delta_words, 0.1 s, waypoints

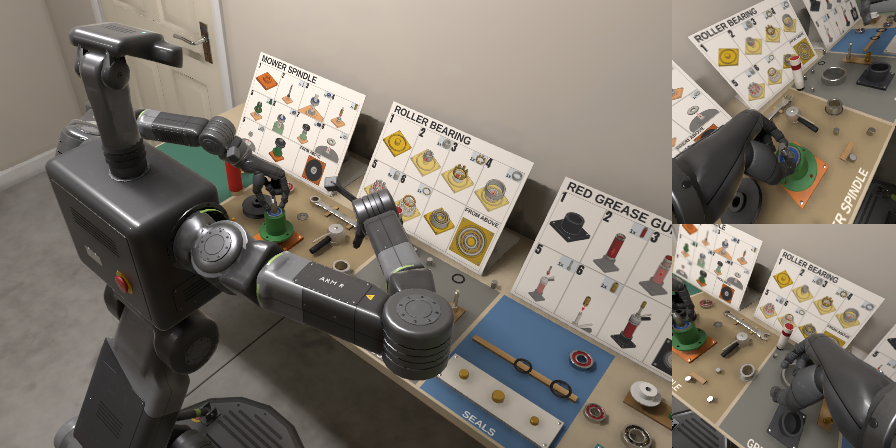R 55 851 947, -29 94 18, 53 0 85, 19, tips 15 23 124, 15 71 125, 6 43 74, -10 40 66, -22 39 60. L -159 934 1160, 11 94 -32, -95 0 -32, 10, tips 15 -30 123, 16 -65 125, 6 -44 73, -10 -40 65, -22 -40 59. Base. Camera 1054, 0 65 76, 100 0 0

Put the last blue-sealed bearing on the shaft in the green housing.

R away 1 ccw 1 close 1t500500500i500500500m500500500r500500500l500500500 L down 4 tipaway 0 close 4t500499500i500501500m499500501r500500500l500500500 B501500500
